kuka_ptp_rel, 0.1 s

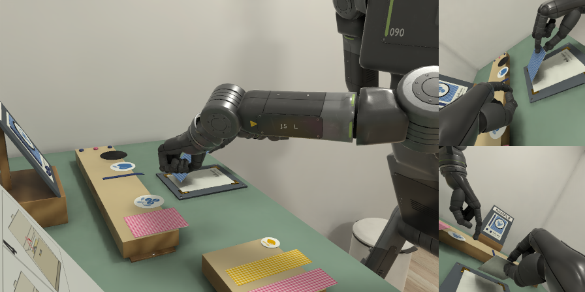R joints -25 6 6 113 -18 -1 31, 411 -279 84, 78 -1 -63, 63 -10 77, 0, tips 16 40 124, 17 52 125, 6 45 64, -10 43 57, -22 41 52. L joints 57 1 -69 55 76 -48 -37, 515 -136 69, 3 -12 -99, -25 96 -12, 0, tips 33 -78 95, 29 -110 121, 5 -41 64, -10 -38 59, -22 -38 55. Torso joints 397. Base. Camera 810 545 402, -46 -83 -32, -88 47 4

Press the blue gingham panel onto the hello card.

R: PTP_REL {A1 0.31, A2 -1.05, A3 0.36, A4 -0.96, A5 -0.15, A6 0.89, A7 -0.18}
